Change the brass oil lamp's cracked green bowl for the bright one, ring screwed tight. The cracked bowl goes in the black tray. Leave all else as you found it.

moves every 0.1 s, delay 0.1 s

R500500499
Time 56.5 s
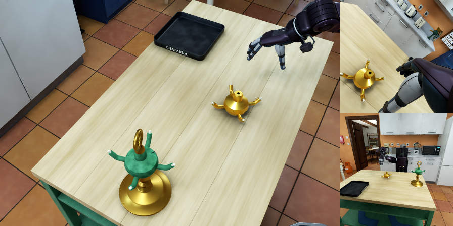C551 R570662432500600500410500544081t513490603i518589604m503589605r489590602l476588586e653642436

R500498499
R500493499e501495500
R500487499e501488500
R500481498e501482500
R500476498e500479500
R500472499e499477499
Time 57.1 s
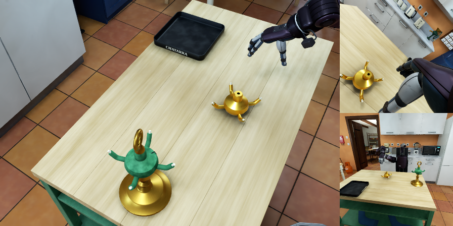C551 R570657432500600500410500544081t513490603i518589604m503589605r489590602l476588586e653637436

R500475499e500478500
R500479499e501479500
R500479499e501479501
R500477499e500478501
R500475498e500476500
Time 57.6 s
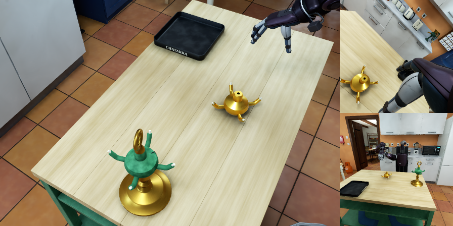C551 R570645432500600500410500544081t513490603i518589604m503589605r489590602l476588586e652626435

R500477498e500477500
R500477499e500478500
R499477499e500479500
R500478499e500479500
R500479498e501479501
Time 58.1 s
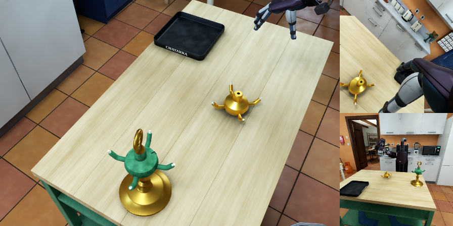C551 R570634432500600500410500544081t513490603i518589604m503589605r489590602l476588586e652615435

R500478499e501478501
R500476499e500477500
R500478499e501479500
R500479498e501480500
R500481499e501481501
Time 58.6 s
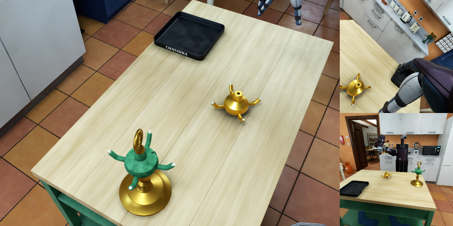C551 R570623432500600500410500544081t513490603i518589604m503589605r489590602l476588586e652604435

R500484499e502481502
R500491499e502488502
hold
hold
hold
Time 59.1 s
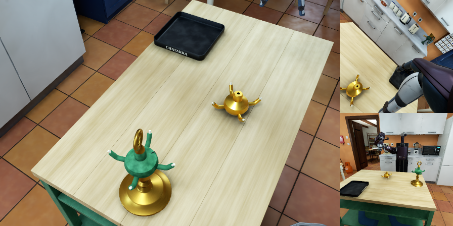C551 R570617432500600500410500544081t513490603i518589604m503589605r489590602l476588586e653596436

hold
hold
B500499506
B501498516
B502496529
B503495541
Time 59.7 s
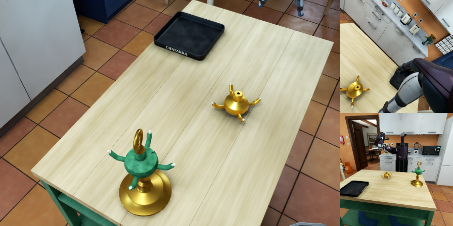C551 R568617431500600500409500543081t513490603i518589604m503589605r489590602l476588586e650597436

B504494552
B505492561
R499499498 B505491569
B505491574
B506491577
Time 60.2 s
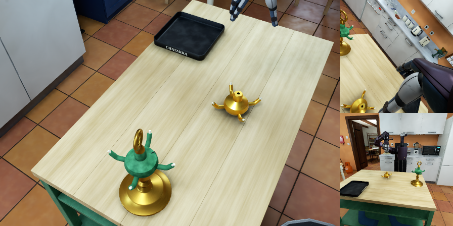C551 R548617417500600500403500524081t513490603i518589604m503589605r489590602l476588586e628597438

B506490578
B506490578
B506490576
B506491569
B505492563
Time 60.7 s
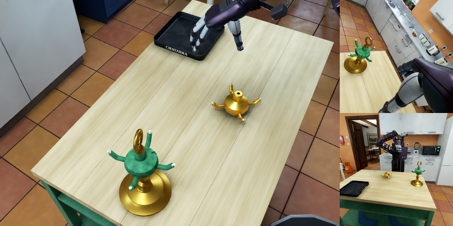C551 R524617391500600500400500496081t513490603i518589604m503589605r489590602l476588586e595596433

B504494554
B503495543
B502496532
B501497519
hold
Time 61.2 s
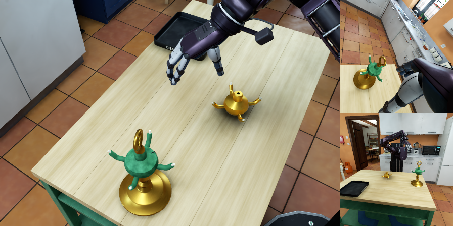C551 R513617370500600500403500478081t513490603i518589604m503589605r489590602l476588586e575596425

hold
hold
hold
hold
R489503493499498503500e499496497
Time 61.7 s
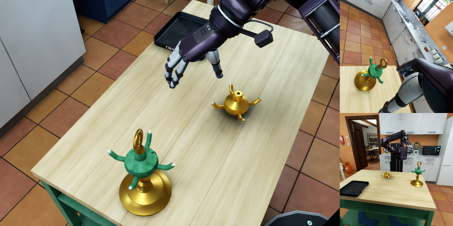C551 R513616369500600500403500476081t513490603i518589604m503589605r489590602l476588586e574596425

R477507486498497506500e494496492
R464511478497495509500e486499487
R457514474497494511500e479507485
R453515472496493512500
R453515472496493512500
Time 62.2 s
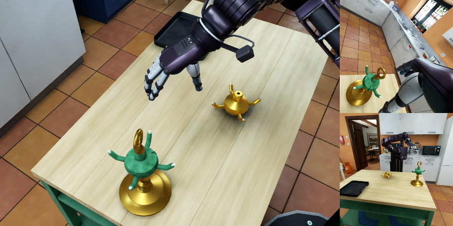C551 R500620362490599496405490471081t513490603i518589604m503590605r489590602l476588586e569596420

R458513475496494511500
R464512478497495510500
R473509483497496509500
R480506487498497507500
R489503492
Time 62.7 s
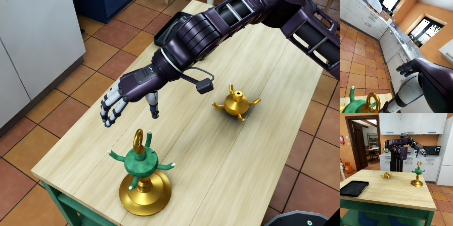C551 R480627351475596489411473463081t513490603i518589604m503590605r489590602l476588586e559601411

hold
hold
hold
R501499499
R501504499
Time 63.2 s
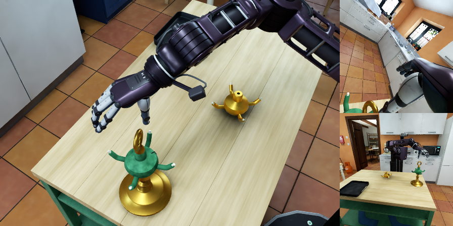C551 R477628349472595488413470462081t513490603i518589604m503590605r489590602l476588586e557602410

R502513498e501502503
R502521497500500501500e500505504
R502524498e499509505
R502525498e499510505
R502523499e499508504
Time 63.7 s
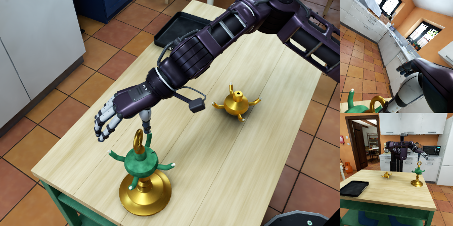C551 R477636348471595488413469462081t513490603i518589604m503590605r489590602l476588586e557604411

R501515501
R498507506500501500500
R495501509500503500500
R492499509500503500500
R490499507500503500500
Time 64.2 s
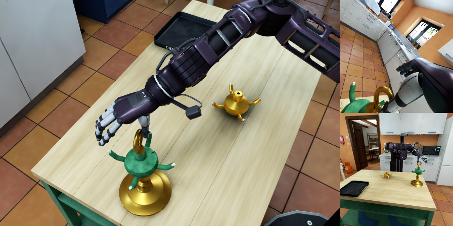C551 R476641351471595488412469464081t513490603i518589604m503590605r489590602l476588586e557607412

R487499505500503500500
R485500501500504500500
R483500494500505500500t497503501
R485500488500505500500t498504501
R491500482500505501500t499505502
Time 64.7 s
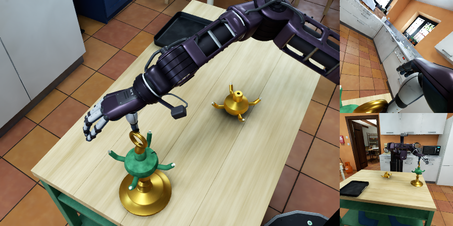C551 R469641352471595490410469470081t511487602i518589604m503590605r489590602l476588586e554607408

R499500480500505501500t502505502
R508499480500505501500
R515499485500505500500t505502501e502491496
R520498492500505500500t506499500
R521499502500506500500
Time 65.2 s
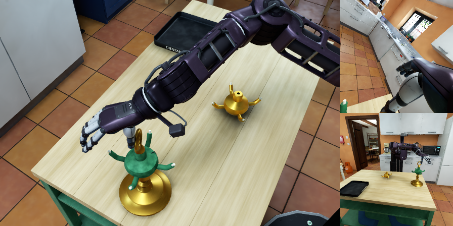C551 R470641344470595492408469478081t511495605i518589604m503590605r489590602l476588586e552605402

R519499511500506500500t504495499
R513499517500505500500t501494498
R506499521500505500500t499493498
R498499521500505500500t497494498
R490500518501505500500t497495498
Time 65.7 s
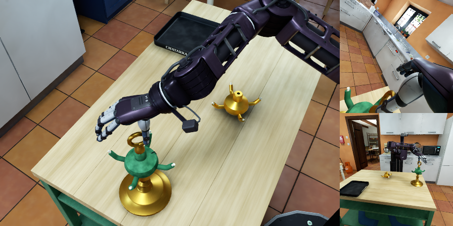C551 R476641351469595495406469487081t518490603i518589604m503590605r489590602l476588586e555604408

R484500512501505500500t494498499
R481500504500505500500t494501500
R481500495500505500500t495504502
R484500487500505500500t497506502e490497478
R492500481500505501500t499507502e492495479
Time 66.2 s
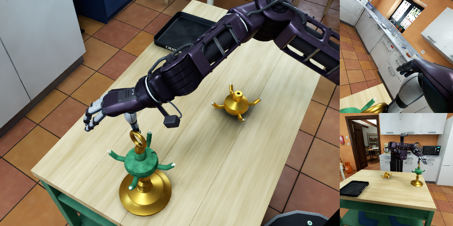C551 R468641355469595498405469495081t510484601i518589604m503590605r489590602l476588586e553605405

R500499479500505501500t502506502
R509499481500505501500t505504502
R516499485500505500500t507502501
R521499493500505500500t507499500
R523498502500505501500t506496499
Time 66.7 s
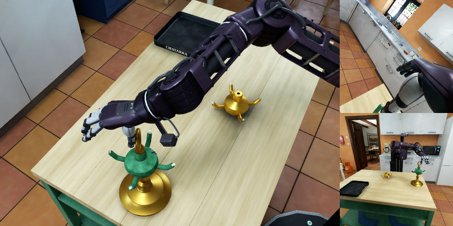C551 R470641347469595500405469503081t511496604i518589604m503590605r489590602l476588586e551602398

R520499511500505501500t503494499
R514500518500505500500t500494499
R505500521500505499500t498496498
R497499521500505499500t496497498e504499507
R490499517501505500500
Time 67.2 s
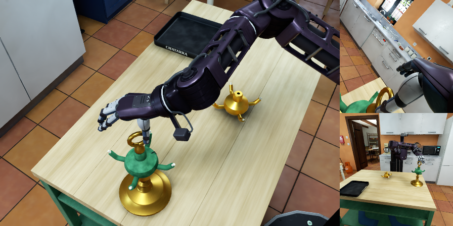C551 R476641354469595503406469511081t519489603i518589604m503590605r489590602l476588586e554602404

R484499511501505500500t494500500
R481499502500505500500t494503501
R482500494500505500500t495505501
R487499486500505501500t497507502
R494499481500505501500t500507502
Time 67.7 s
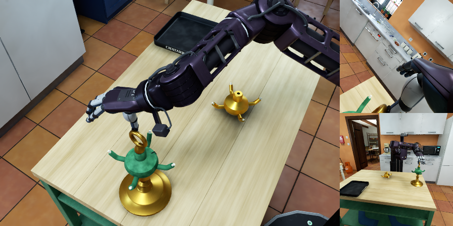C551 R468641357470595506407470520081t509487601i518589604m503590605r489590602l476588586e552602400

R502499480500505501500t506506502
R510500482500505500500t510503501
R513500486500504500500t509499500
R510499492
Rt503497499
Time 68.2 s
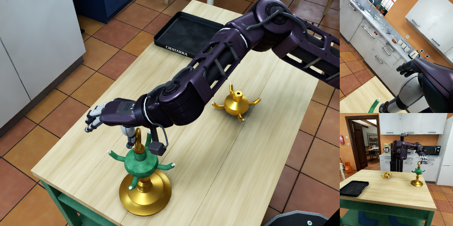C551 R469641350470595508409469526080t515497604i518589604m503590605r489590602l476588586e549601392

Rt500497499
hold
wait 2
R503499499t498499500
R503499498
Rt497499499
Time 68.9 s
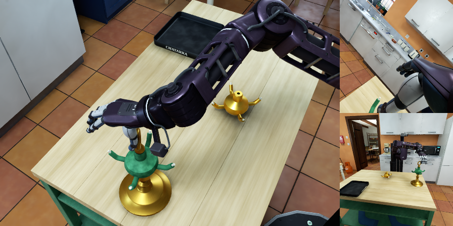C551 R470641350470595508409469527081t517495603i518589604m503590605r489590602l476588586e549601392

Rt497498499
hold
hold
Rt497498500
hold
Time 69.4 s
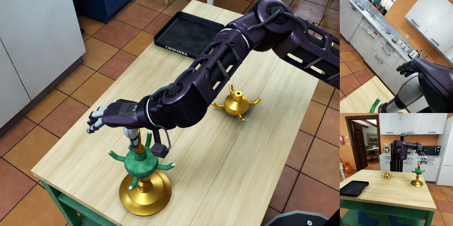C551 R470641350470595508409469527081t516496603i518589604m503590605r489590602l476588586e550601392

hold
R502499500t497498499
Rt496499499
hold
hold
hold
Rt495498499
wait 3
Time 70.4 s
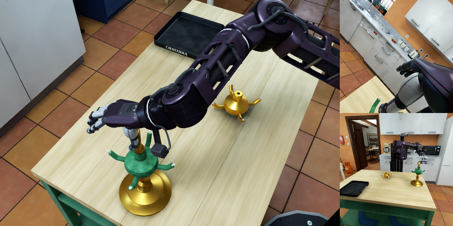C551 R470641350470595508409469527081t515496603i518589604m503590605r489590602l476588586e550601392

Rt495498500
hold
Rt494499500
Rt494499499
hold
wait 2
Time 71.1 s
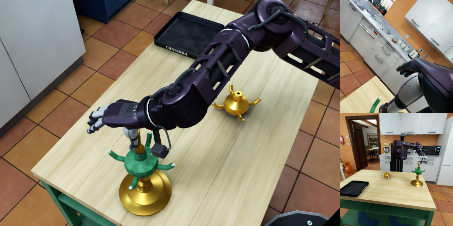C551 R470641349470595508409469527081t514495603i518589604m503590605r489590602l476588586e550601392

hold
hold
hold
hold
hold
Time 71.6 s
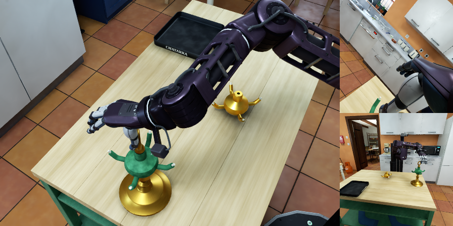C551 R470641349470595508409469527081t514495603i518589604m503590605r489590602l476588586e550601392

hold
hold
hold
hold
hold
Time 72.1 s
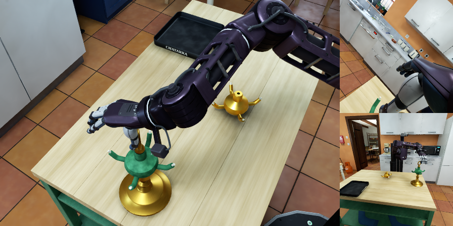C551 R470641349470595508409469527081t513495603i518589604m503590605r489590602l476588586e550601392

hold
hold
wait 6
R510499502500502500500e504494503
R518499504500504500500
R521499510501505500500
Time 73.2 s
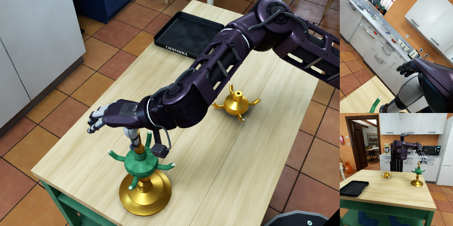C551 R471641350470595508409469528081t513495603i518589604m503590605r489590602l476588586e550600392

R517499515501504500500e508493512
R509499520500505500500t498498500e509491510
R501499521500505500500e506494508
R493499518500505500500e501500503
R487499514500505500500
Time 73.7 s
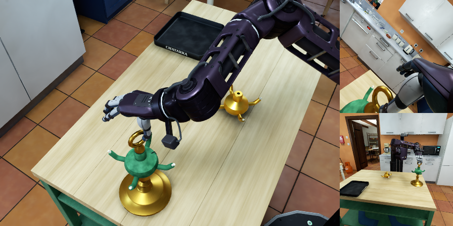C551 R477641357471595511412469536081t515494603i518589604m503590605r489590602l476588586e554596397

R483499507500505500500
R482499500501505500500t494503500
R484499490501504500500
R490499483500504500500
R499499479500505501500t504501501
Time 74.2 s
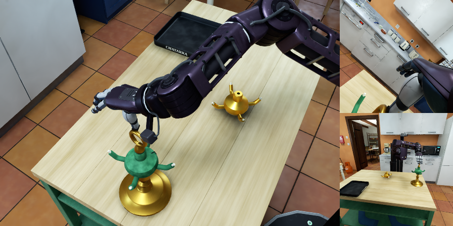C551 R469640360473595514415469543081t506493602i518589604m503590605r489590602l476588586e551599391

R508499479500506501500t507500501
R515499483500505501500t509498500e502489486
R521499489500505500500t509495499e506484491
R524498499500505500500t505495499e510481498
R522499509500505500500e510484504
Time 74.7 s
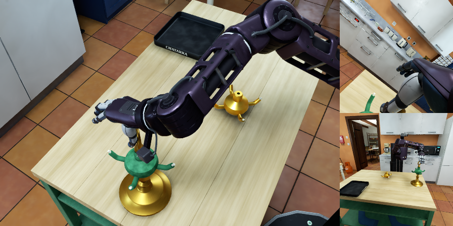C551 R472640353473595516419469550080t515497604i518589604m503590605r489590602l476588586e550595384

R515500516500505500500e508489508
R509500518500505500500t497497500
R503499516501504499500t495498500
R500499512500503499500t494500500
R502498501497501495500t493501500
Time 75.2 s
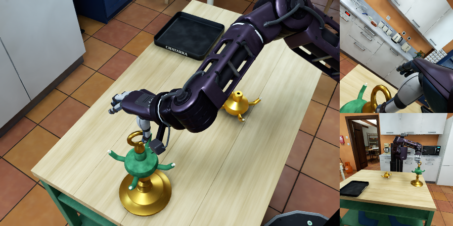C551 R478640359475595518424469557081t519492603i518589604m503590605r489590602l476588586e554591387

R506497491493500491500t492502500e501496495
R509495484491500488500t493502500e502493490
R510495481490500487500t498509503i500495501m500494500r500494500l500496502e500496490
R509497481491499488500t501518502i500488501m500488500r500488500l500491504e498500492
R507498485492499490500t502514501i500487501m500488500r500488500e499499492
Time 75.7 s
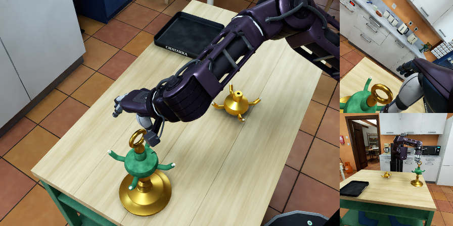C551 R481639356490599507421487560080t511495604i518588605m503588605r490588602l476587586e554589385

R505498491495500494500i500489500m500488500r500488500l500494503
R503498496t501506499i500489500m500488500r500488500l501486502
R502499498t500509500i500489500m500488500r500488500l501483502
Rt500504500i500489500m500488500r500489500
Rt500503500i500495500m500495500r500495500l500496500
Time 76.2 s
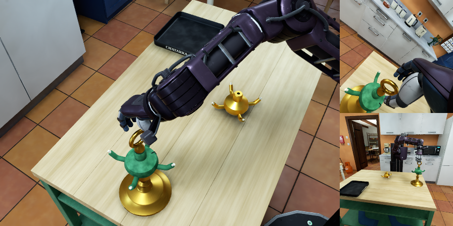C551 R483639351499600500421500561042t513513605i518568606m503568605r490568602l477567592e554589383

Rr500496500l500499500
Rt501512497i500493498m500498499
R501499499500503500500t500504499i500496499
R500500500500510499500t501513497i500492498m500495499e499498486
R500500500500512499500t499500501i500498501m500496501r500495500l500496500
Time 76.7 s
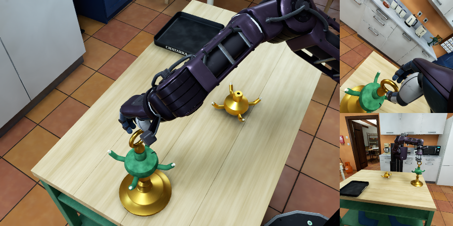C551 R483639351499600500421500562025t513522603i518558604m503561605r490561602l477563592e554589382

Rt500500501i500498501
Rt499499502i500499501m500496501r500495500l500496500
Rt500502501i500496500m500495500r500495500l500495500
Rt500503500i500495500m500494499r500495500l500495500
Rt500505500i500495500m500494500r500494500l500495500
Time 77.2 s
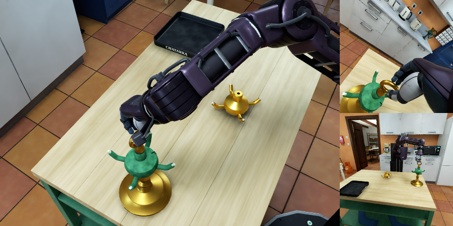C551 R483639352500600500428501570017t513524605i518554605m503555606r490555602l477558592e553589378

Rt500505500i500495500m500495500r500494500l500495500
Rt500504500m500495500r500494500l500495500
Rt500505500i500500499m500500499r500494500l500494500
Rt500502499i500498499m500498499l500493500
Rt500507498i500495499m500497499
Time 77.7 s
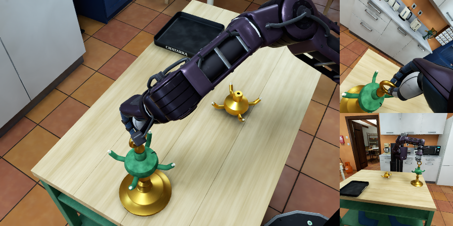C551 R483639352500600500428501570008t513529605i518549606m503549606r489545603l477549592e553589378

Rt501508497i500493499m500495499
R501499499500494500500i499493498
R501499499500482500500t501508497r500499500e505496515
R502499499500473500500
R502499499500469500500
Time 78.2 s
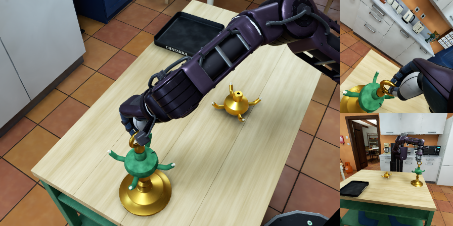C551 R483639352501600500422501562006t513530604i517549606m503548606r490543602l477544592e554588381

R501499498500468500500i500492498m500498499
R501499499500468501500e501513533
R502499499499469501500
R502499499499469500500t498508497e498522530
R501499499500475500500
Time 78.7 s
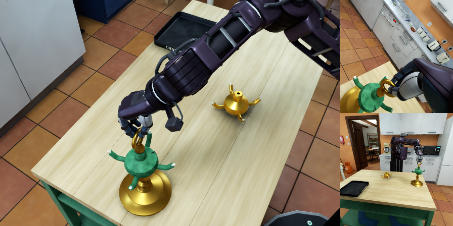C551 R483639352500600500401500512006t514530604i517549606m503547605r490542602l477544592e556592396

R501499499
R502498499500496500500
Ri500495498
hold
hold
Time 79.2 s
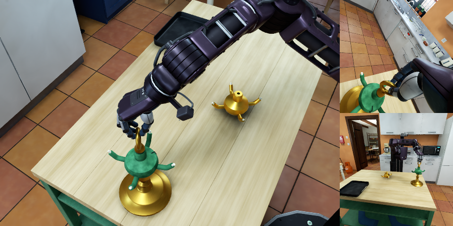C551 R483639352500600500401500490006t512530604i517548606m503548606r489542603l477544592e555596401

hold
R501493499
R503488500
R508484506500498500500
R515487514500495500500
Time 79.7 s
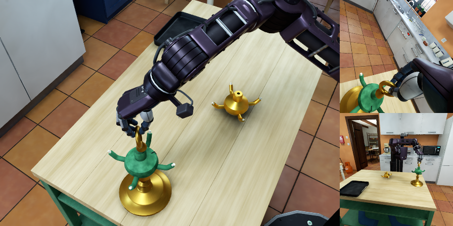C551 R483637352501600500401501490006t512530604i518548606m503549606r489542603l477544592e556596401

R524498526500492500500
R532511534500490500500t501509498r500499499
R535520538500489500500
R535525537500488500500
R531534531500490500500e527528540
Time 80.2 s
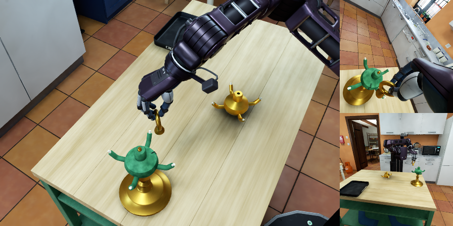C551 R494638365500600500403500477006t512530604i518548606m503549606r489542602l477544592e565600419

R526542526500492500500
R520549520501494499500e518534526
R515552515501495499500
R512555511500496499500
R510556509500497500500
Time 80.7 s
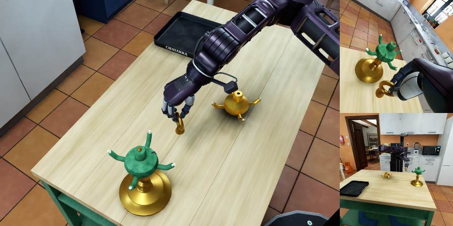C551 R506659378500600500407500464006t512530604i518548606m503549606r489542602l477544592e575616434

R508552507500498500500
R506547505500498500500
R504539503
R503532501e499513501
R502524500e498513500
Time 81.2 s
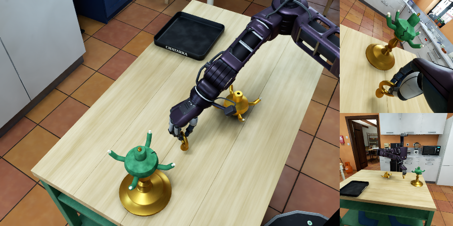C551 R509684381500600500408500460006t512530604i518548606m503549606r489542602l477544592e577625437

R501516499
R501508499
hold
hold
hold
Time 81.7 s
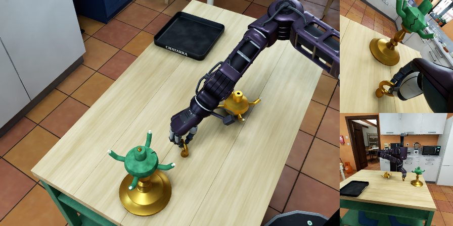C551 R510692382500600500408500460006t512530604i518548606m503549606r489542602l477544592e576629437

Rt502508497i500494497m501496498
R500499499
R499499499
R499499499
hold
hold
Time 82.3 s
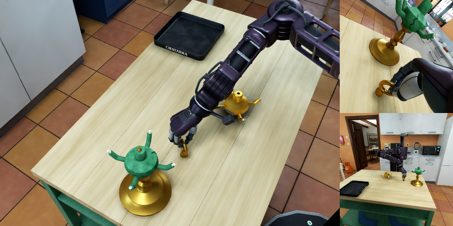C551 R509692382500600500408500460006t513530604i518548605m504548605r489542602l477544592e576629437

Rt501506498i499496499m500498499
R501498499t500502500i500499500m500499500
Rt500499500i500501500m500501500r500501500l500501500
R501495499t500497500i500503500m500503500r500504500l500504500
R500485499t500495500i500505500m500505500r500506500l500505500
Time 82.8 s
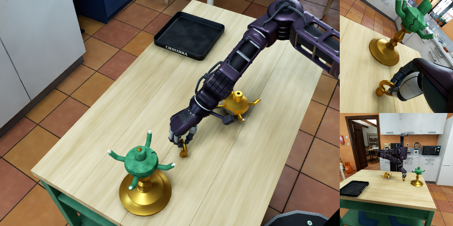C551 R509692382500600500408500460008t513529605i518549605m504549606r489542602l477544592e576629437

R500471499t500499500i500501500m500502500r500507500l500505500
R500457498t500490500i500510500m500510500r500515500l501512500
R500448497t500483500i500517500m500515500r500519501l500519500
R498443495m500515500
R495442493t500491500r500512500l500511499
